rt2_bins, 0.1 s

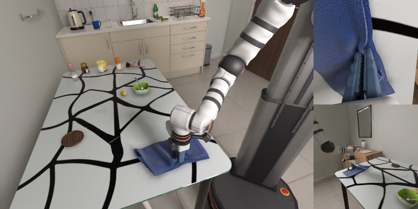R 332 -370 19, 0 0 -100, 70 72 0, 5. Camera 692 -250 553, -70 -40 -59, -47 88 -5

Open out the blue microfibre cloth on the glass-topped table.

0 128 128 128 128 128 128 255
